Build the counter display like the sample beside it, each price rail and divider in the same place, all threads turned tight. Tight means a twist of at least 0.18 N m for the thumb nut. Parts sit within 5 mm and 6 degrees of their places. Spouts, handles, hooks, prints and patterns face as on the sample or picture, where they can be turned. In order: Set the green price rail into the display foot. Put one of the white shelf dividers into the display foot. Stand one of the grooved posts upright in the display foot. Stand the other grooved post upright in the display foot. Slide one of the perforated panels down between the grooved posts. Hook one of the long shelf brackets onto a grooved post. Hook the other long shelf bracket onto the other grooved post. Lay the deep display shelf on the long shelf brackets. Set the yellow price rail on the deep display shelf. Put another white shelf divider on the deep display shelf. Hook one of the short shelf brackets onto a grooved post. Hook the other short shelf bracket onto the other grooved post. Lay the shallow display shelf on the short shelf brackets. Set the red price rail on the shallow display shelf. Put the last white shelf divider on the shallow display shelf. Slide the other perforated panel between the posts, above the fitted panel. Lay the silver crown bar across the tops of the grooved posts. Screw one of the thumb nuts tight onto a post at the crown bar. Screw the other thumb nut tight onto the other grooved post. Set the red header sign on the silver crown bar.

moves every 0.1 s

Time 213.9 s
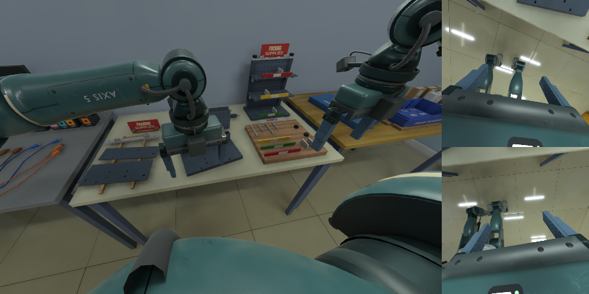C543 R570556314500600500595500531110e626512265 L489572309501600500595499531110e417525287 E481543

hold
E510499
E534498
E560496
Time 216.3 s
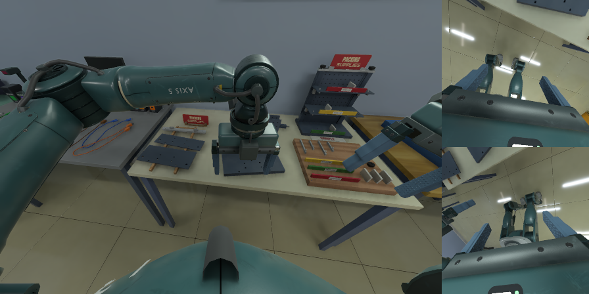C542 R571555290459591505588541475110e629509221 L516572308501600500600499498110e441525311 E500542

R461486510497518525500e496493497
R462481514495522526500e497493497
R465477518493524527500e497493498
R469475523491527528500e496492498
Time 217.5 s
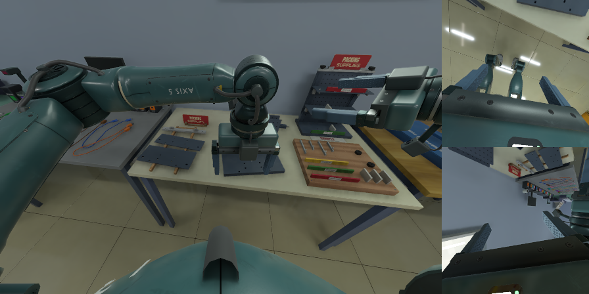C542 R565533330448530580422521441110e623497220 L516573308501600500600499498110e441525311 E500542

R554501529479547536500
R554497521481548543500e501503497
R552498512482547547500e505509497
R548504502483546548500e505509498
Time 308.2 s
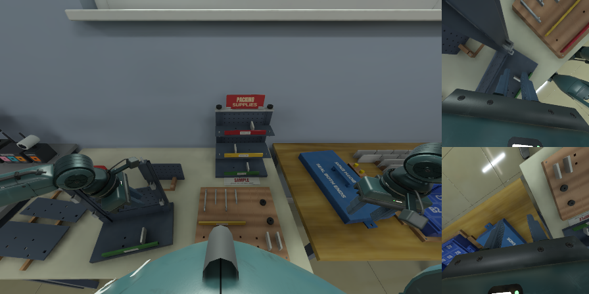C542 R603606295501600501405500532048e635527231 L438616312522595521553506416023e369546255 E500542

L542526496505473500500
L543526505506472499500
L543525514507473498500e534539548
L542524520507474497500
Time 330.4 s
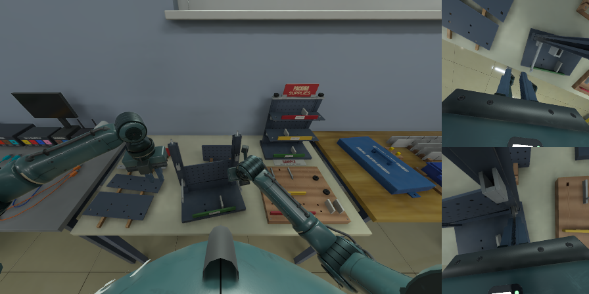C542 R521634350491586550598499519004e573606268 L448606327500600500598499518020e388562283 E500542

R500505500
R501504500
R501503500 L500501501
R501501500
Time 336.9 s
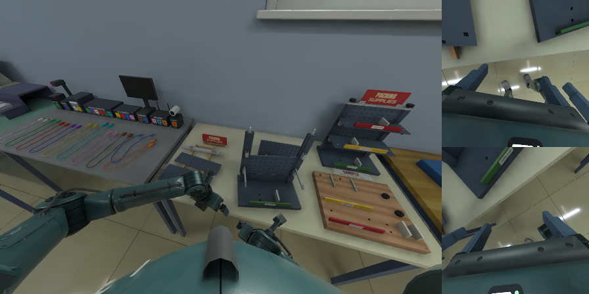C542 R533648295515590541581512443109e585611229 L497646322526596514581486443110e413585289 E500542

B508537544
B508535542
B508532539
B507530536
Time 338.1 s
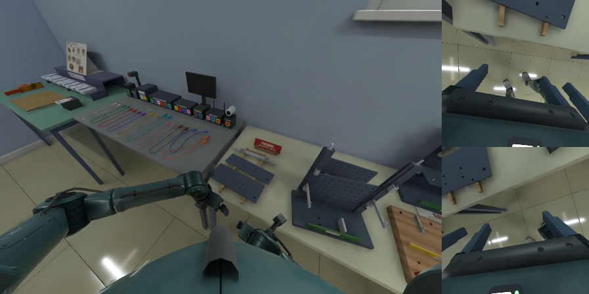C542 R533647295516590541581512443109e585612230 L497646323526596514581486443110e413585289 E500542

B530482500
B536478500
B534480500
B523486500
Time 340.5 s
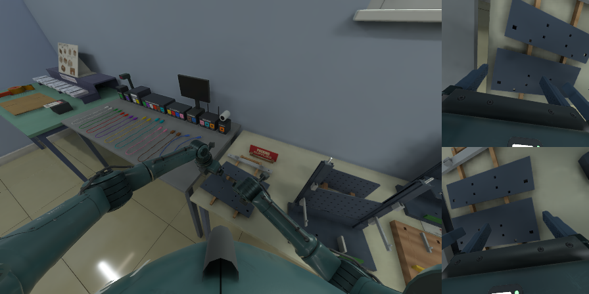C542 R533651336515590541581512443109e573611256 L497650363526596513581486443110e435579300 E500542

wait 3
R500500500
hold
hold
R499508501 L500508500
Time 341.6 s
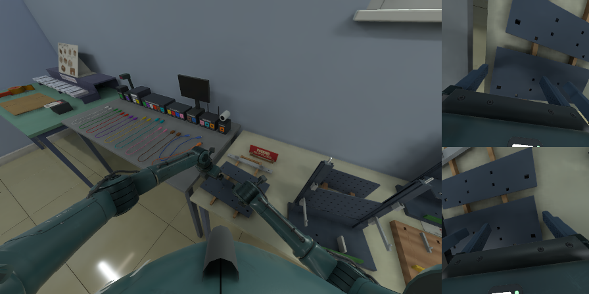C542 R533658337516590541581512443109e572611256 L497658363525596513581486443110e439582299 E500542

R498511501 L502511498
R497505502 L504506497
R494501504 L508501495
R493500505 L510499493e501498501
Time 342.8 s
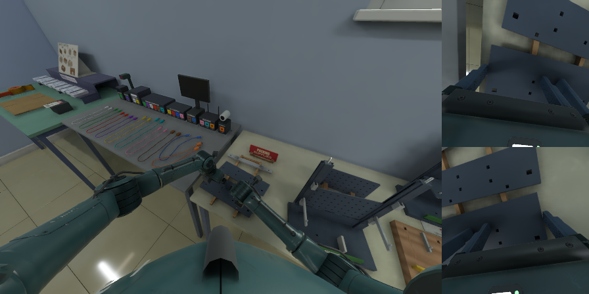C542 R532662338520590537581506442110e569611260 L498661361520597516582492444110e440582299 E500542

R485484507 L520488488
R485481508 L521485489
R485483508 L520486489
R485487508
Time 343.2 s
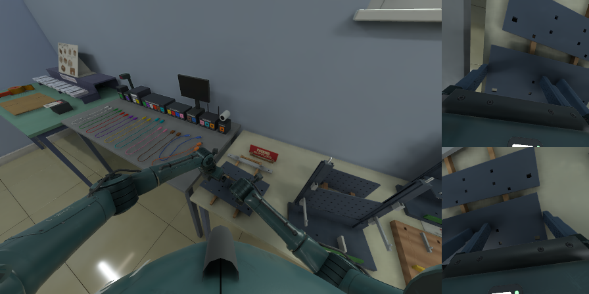C542 R531658338520591538581506442110e569610260 L498656361520597516583493444110e437581300 E500542

L521496488
L521498488
hold
hold
R486486507504497505500 L521491488
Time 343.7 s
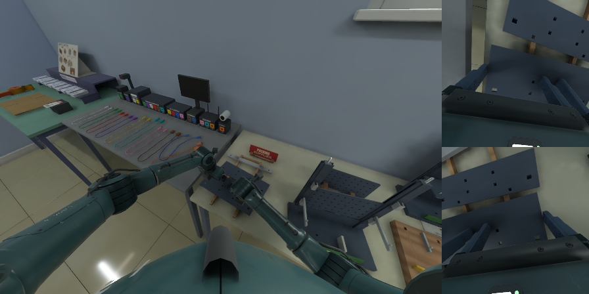C542 R531657338520591538581506442110e569610260 L498655361520597516583493444110e437581300 E500542

R487478506504496505500 L520482486497500494500
R488471505504493506500 L519475482497497494500
R489469502504491506500 L518473478497495494500
R489470500504489506500 L518474474497493494500
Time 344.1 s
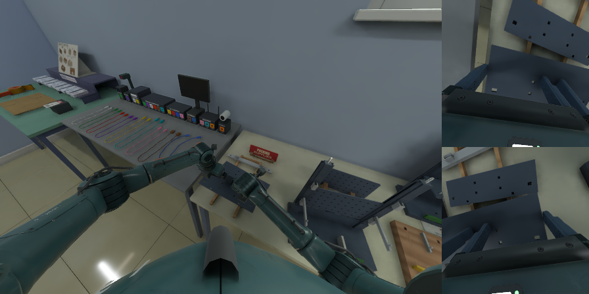C542 R532648337517590539585507447110e573610260 L498647358519597518586493450110e431579300 E500542

R490474497504487505500 L517477470498491494500
R490477494504485505500 L517480466498490494500e485501495
R490479492504485506500 L517481465498490494500
R490480490503486506500e519496495 L517481464498490494500
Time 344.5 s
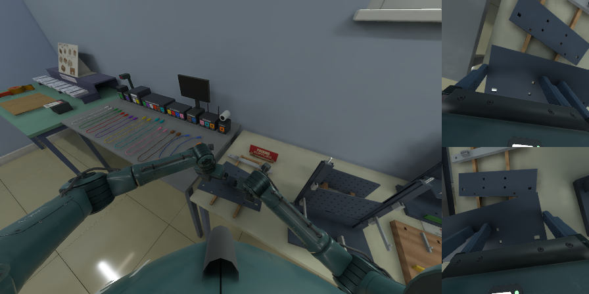C542 R534640334510590542593507463110e580609258 L497638349515596523593493465110e424578298 E500542

R490479489503486506500 L517481463498489494500
R490478487503485506500 L517480462499489494500
R489478484503485506500 L517479461499490493500
R489478483502485506500 L516478462499490493500
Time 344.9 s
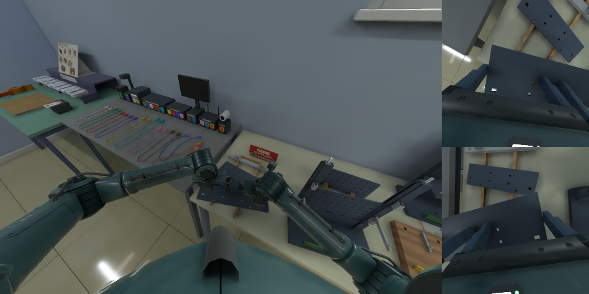C542 R536632327502590544598508480110e589606256 L496631335511596527598493483110e419580296 E500542

R489478483502485506500 L516479462499490494500
R489479483502485505500 L516479463500490494500
R489480482501485505500 L515479465500489494500e505505499
R488481483501485506500 L515480467500489494500e508505500
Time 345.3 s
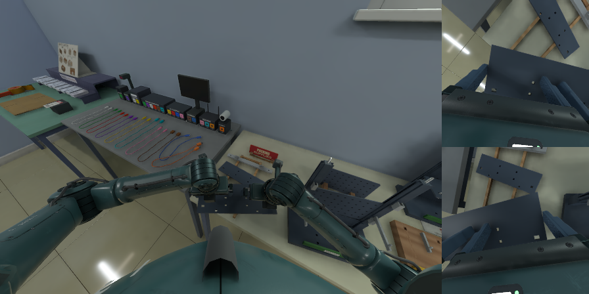C542 R537624321494589544600508499110e596603254 L496623321507595529600493501110e419582295 E500542

R488482484501486506500 L515481469500490494500e510507499
R488485485501487505500 L514484473501492494500e511507499
R487487487500489505500 L514486479501493494500e510506500
R487490490500491505500 L513489485500495494500e508502501
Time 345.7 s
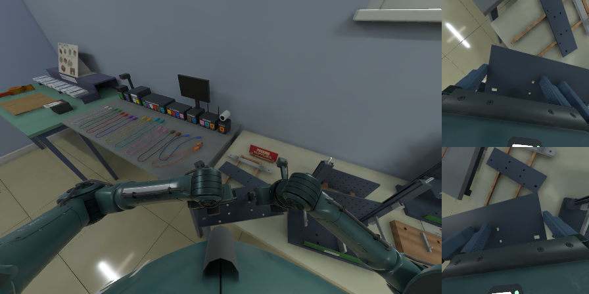C542 R538617316487589544599508514110e601600253 L497617310503595531598492516110e423584295 E500542

R487493492500493505500 L512492490501497494500e506498503
L512495495
hold
hold
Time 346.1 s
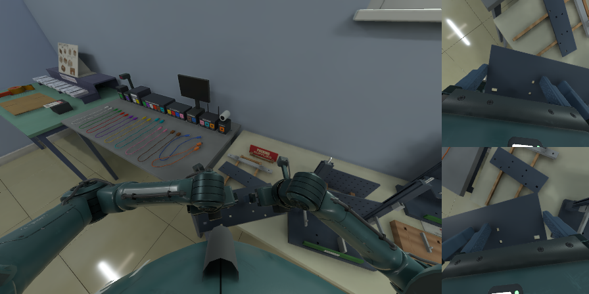C542 R538616315485589544598507517110e602599253 L497616307502595531598492519110e424583295 E500542

B499501500
B491505500
B479512500
B467519501
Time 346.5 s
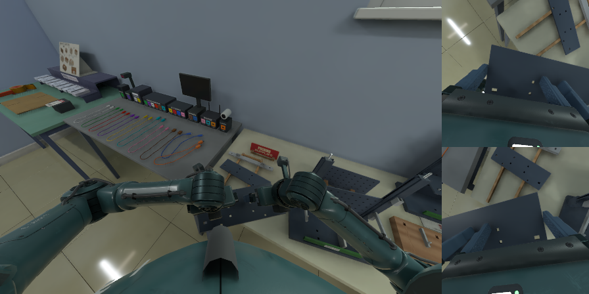C542 R537616315485589543598508518110e603599255 L497616307502595531598492519110e424583296 E500542

R486497492 B463522501
B467519501
B480511500
L512498503500501495500 B493502497
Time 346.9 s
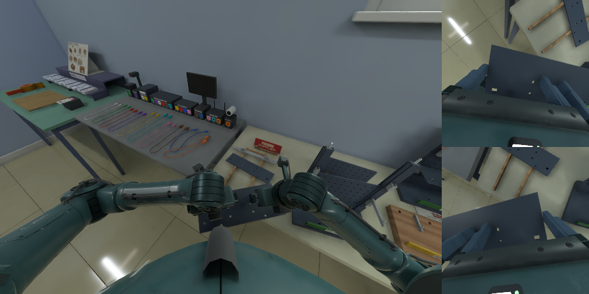C542 R538616315486589544598507517110e603599255 L498616307502595531598491519110e424583296 E500542

B500494489
B499487476
L512496500 B496481463
B493476451
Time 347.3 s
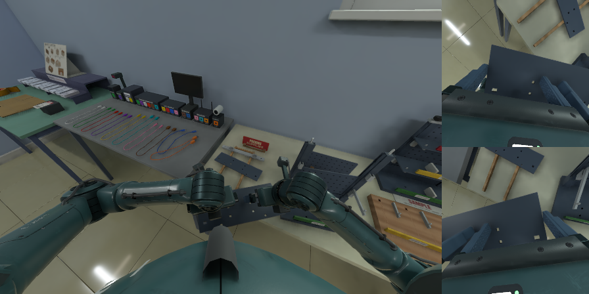C542 R538616315486589544598507518110e601599256 L498616307502595530598492519110e421583294 E500542

B490472442
B489469436
B489467433
B489466431
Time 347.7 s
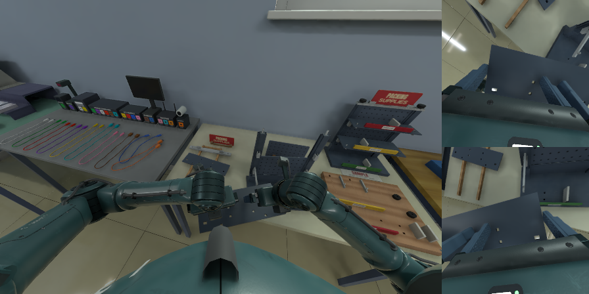C542 R538616315485589544598508518110e600599256 L497616307502595530598492519110e420583294 E500542

B489468433
B490470438
B491474446
B493478455
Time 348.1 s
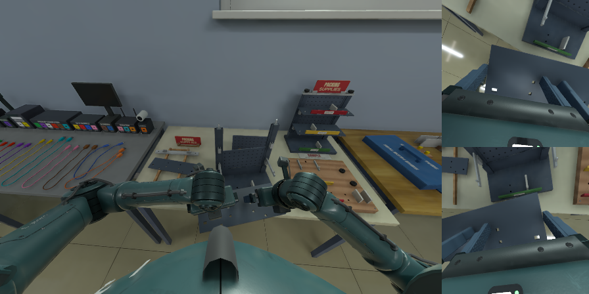C542 R537616315485589544598508518110e601599255 L497616307502595530598492519110e421583294 E500542

B495484466
B497490479
B500496492
B510500499
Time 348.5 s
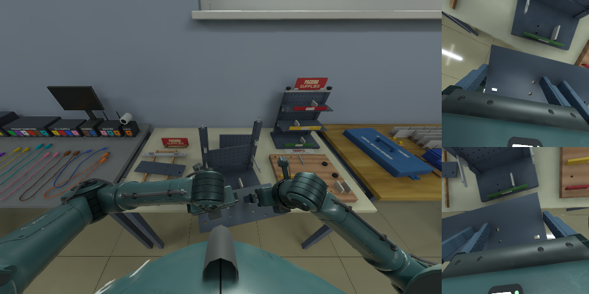C542 R538616315485589544598508518110e603599253 L497615307502595530598492519110e424583296 E500542

B524501501
B539500500
B550499500
B556499500
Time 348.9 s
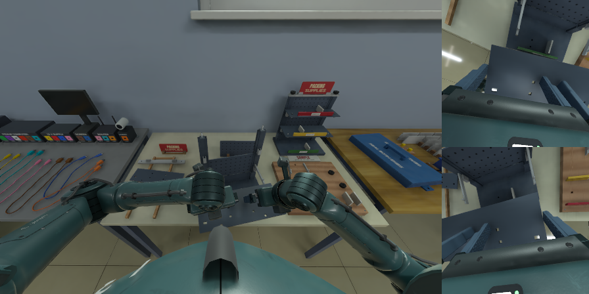C542 R538616315485589544598508518110e602599250 L497616307502595530598492519110e424583292 E500542

B555500499
B549500499
B539500500
B525500500
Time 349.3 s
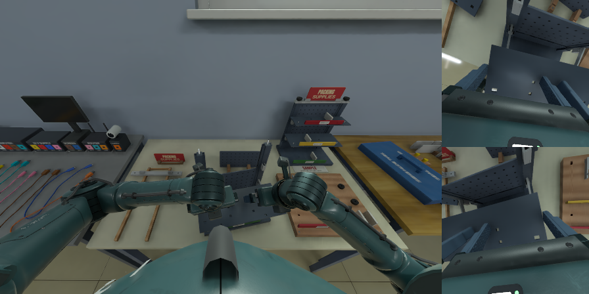C542 R538616315485589544598508518110e603599251 L497616307502595530598492519110e424583293 E500542

hold
hold
L511496499 B500500500
hold
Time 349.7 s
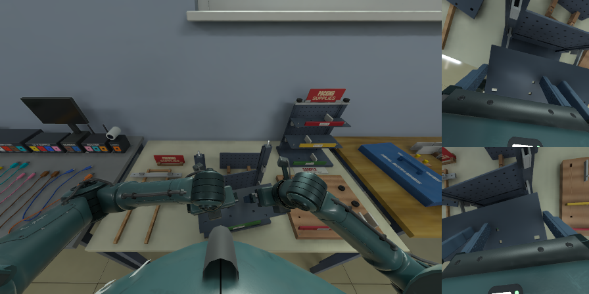C542 R538616315485589544598507518110e603599254 L497615307502595530598492519110e424583296 E500542

R488500500 L511499506
R488500505 L512498511
R488500510 L512498516
R487504516 L512501522
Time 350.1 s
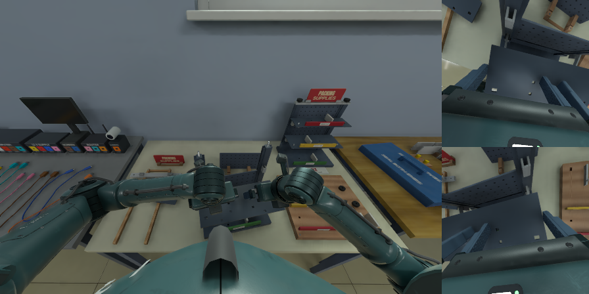C542 R538617320485589544598507518110e602599255 L498616312502595530598492519110e424582296 E500542

R486505517 L511504523502501495500
R485506512 L511504518
R485505506 L511502512
R485502501 L511499507
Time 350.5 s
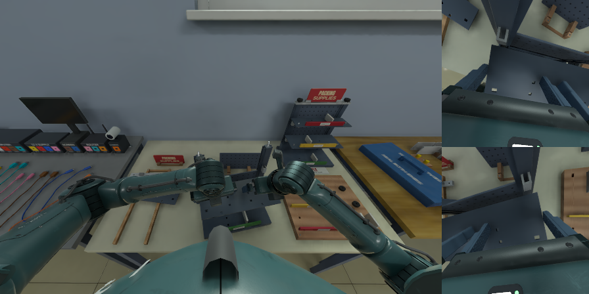C542 R538619326486589544598507517110e600599258 L498619318502595530598492519110e423582296 E500542

hold
hold
hold
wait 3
R485507497 L512504503
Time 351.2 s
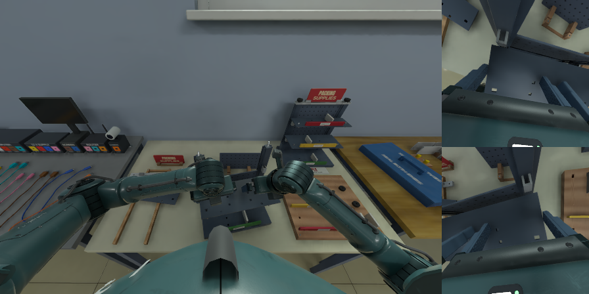C542 R538619326486589544598507517110e600599258 L498619318501595531598492519110e423582296 E500542

R485515499499498506500 L512511506
R484518500 L512515507
R484517500 L512515506
R484515498499497506500 L512512504
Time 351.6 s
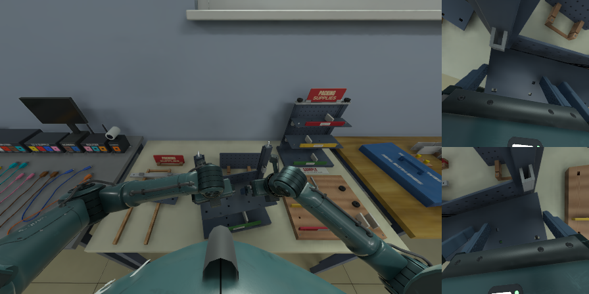C542 R538627328485589544598508517110e599600256 L497627321501595530598492520110e423584294 E500542

R484513496 L513509502
R484510496 L513507502501501495500
R484508496 L513506502
R484504496 L514502502501502494500
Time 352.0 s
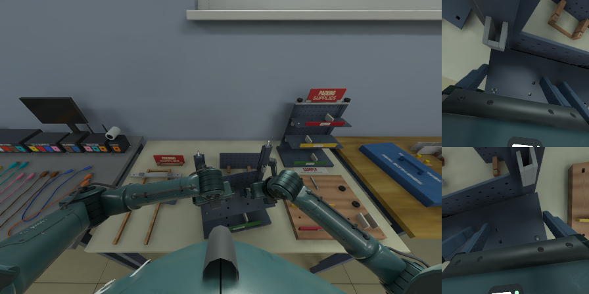C542 R537632329485589544598507517110e599601255 L497631321501595530598493520110e423585293 E500542

hold
hold
hold
hold
R488501496 L510499501e497499500
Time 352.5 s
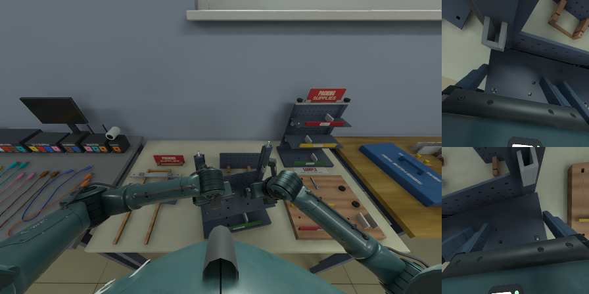C542 R537632329486589544598507517110e599601255 L497631321500595530598493520110e423585293 E500542

R492501497 L507499500
R496501499 L503499500
R500501500 L499499500
R504502501 L496500499
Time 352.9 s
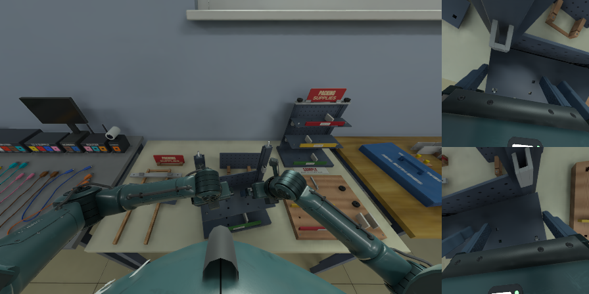C542 R538632328481588543597511519109e600600254 L497631321505595531598489518110e420585293 E500542

R506501501 L494500499
R505499501 L496500499
hold
L499500500
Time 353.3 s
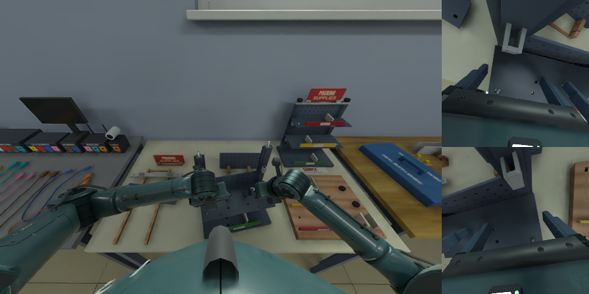C542 R540632329480588543597513519109e602600253 L495631320506595531598488518110e418585292 E500542

hold
hold
hold
R501492497 L500492499
R503482495499500500460 L499484497
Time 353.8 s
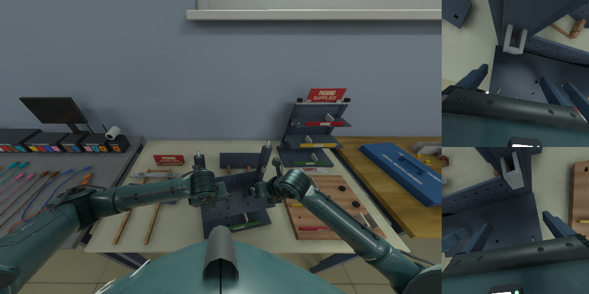C542 R540630328480588543597513519109e602599253 L495629320506595531598488518110e418584292 E500542

R505474493499497499460 L498481496500501500500
R509471492499494498460 L496482496499503501500
R516477493499489496460 L488482495498508502500
R522487495499483493460 L478482495497513503500
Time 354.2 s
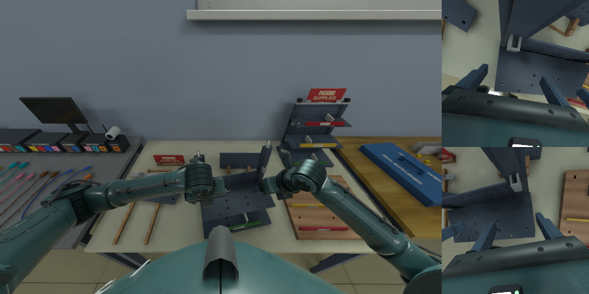C542 R544619325479589540595510528078e608594255 L492621318507595529599489512110e415581293 E500542

R530498498498478492460 L467482497495519503500
R537506500497475492460 L460482499494523504500e459472491
R544512502498474492468 L456484504493524505500
R548514503498474493500 L454487510493524505500
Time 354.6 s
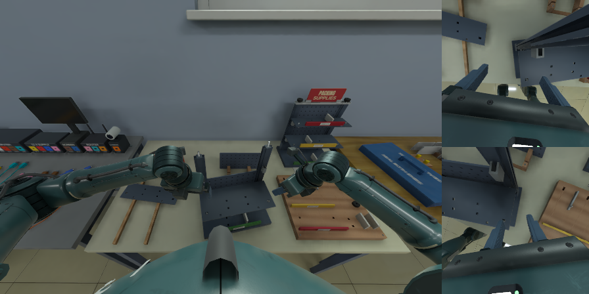C542 R560621325477593529580501560042e619583252 L476614318509598519598495481110e399570290 E500542

R550515503498474494500 L453488515493523506500
R551515504498474495500 L454488516493523508500
R550516503498473496500 L458488513492521508500
R548515503499473496500 L464489509493518506500
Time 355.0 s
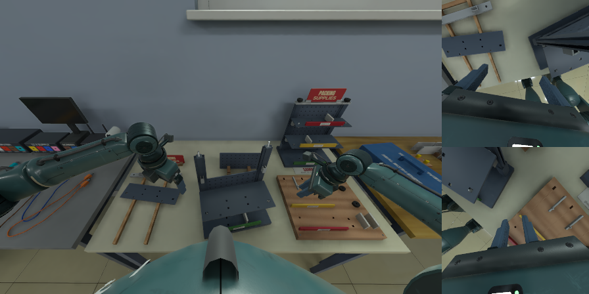C542 R582627326475595517551499586028e626573248 L457608325503600506587500450110e389561285 E500542

R544515502499472497500 L473492506495513504500
R539517502499472497500 L482494504496509502500
R530523501499476498500 L492497502
R521527501499480499500 L498499501500501501500
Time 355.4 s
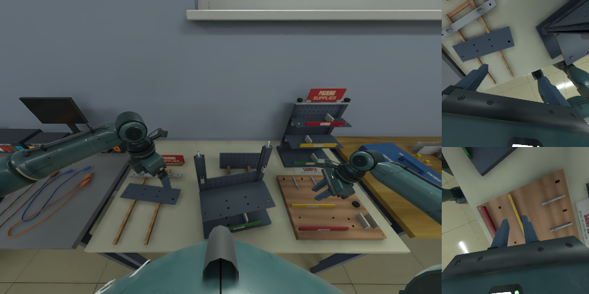C542 R599635326474597505515499599028e626572250 L448605327500600499578500438110e387558284 E500542

R512524500500487499500 L500500500
R505518500500494499500
R501510500
R500503500500499500500
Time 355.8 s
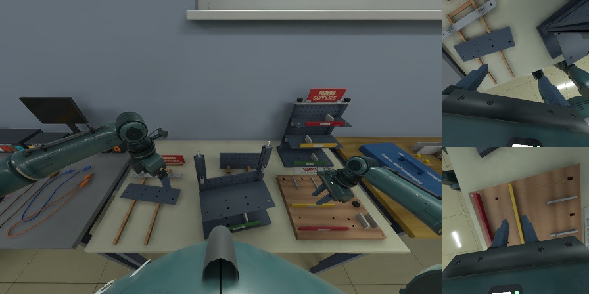C542 R602643326475597501502500600028e624575252 L448605327499600500578500438110e387558284 E500542

R500500500
hold
hold
R500509500
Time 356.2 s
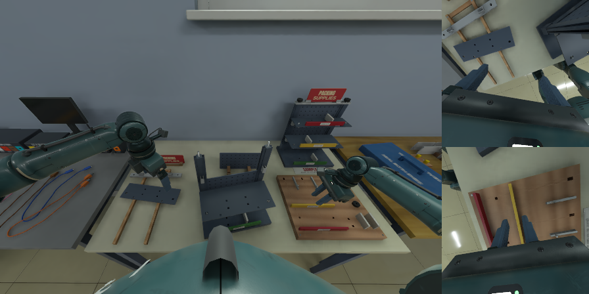C542 R602644326474597501502499600028e624575252 L448605327499600500578500438110e387558284 E500542

R500519501
R499526500
R500527500
R500523500
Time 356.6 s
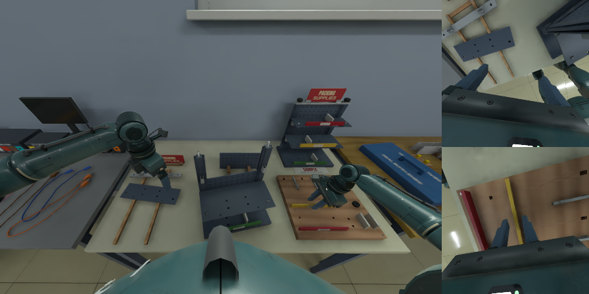C542 R602655326474597501502500600028e621580253 L448605327499600500578500438110e387558284 E500542

R500515501
R501507500
R500502500
hold
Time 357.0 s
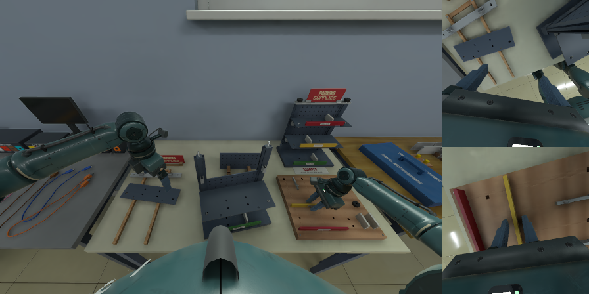C542 R602658326475597501502500600028e620581254 L448605327499600500578500438110e387558284 E500542

R500500500500500500472
hold
hold
hold
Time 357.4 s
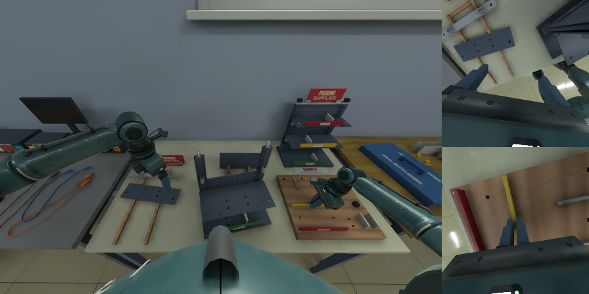C542 R602658326475597501502500600007e620581254 L448605327499600500578500438110e387558284 E500542

hold
hold
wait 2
R500492500
R499484499
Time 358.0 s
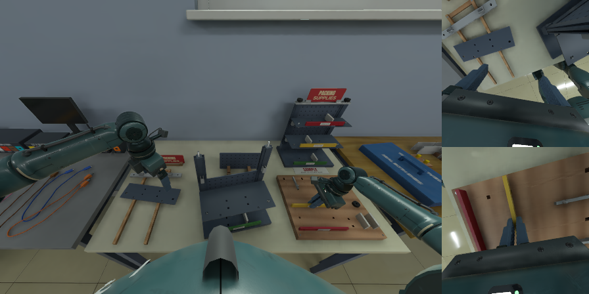C542 R602655326475597501502500600006e620581253 L448605327499600500578500438110e387558284 E500542

R492479495500498501500
R485478489500496502500
R477477481500494502500
R471476474500493502500
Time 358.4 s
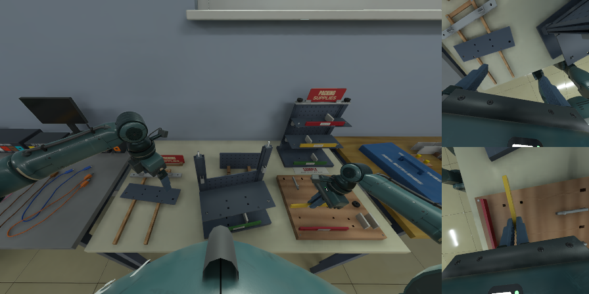C542 R594646320473596500495499600006e624576249 L448605327499600500578500438110e387558284 E500542

R467475471500493501500
R465475472500494501500
R462477475501495501500
R459480479501496501500
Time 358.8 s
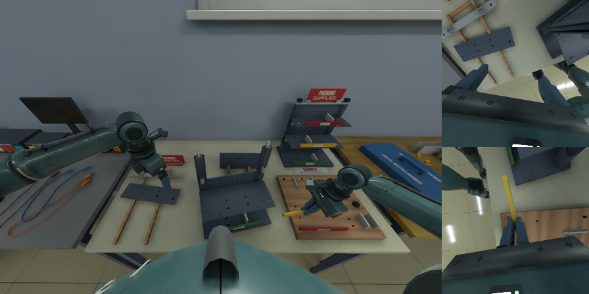C542 R578635309472596499487497599006e628571244 L448605327499600500578500438110e387558284 E500542

R456483483501497500500
R453485487
R451487491500499500500
R451488494501498500500
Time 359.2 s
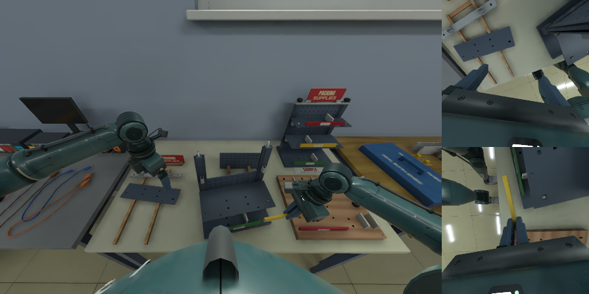C542 R557629304472596499484497599006e624577248 L448605327499600500578500438110e387558284 E500542

R451490495
R450491496
R449492498500500499500
R451493499501499499500
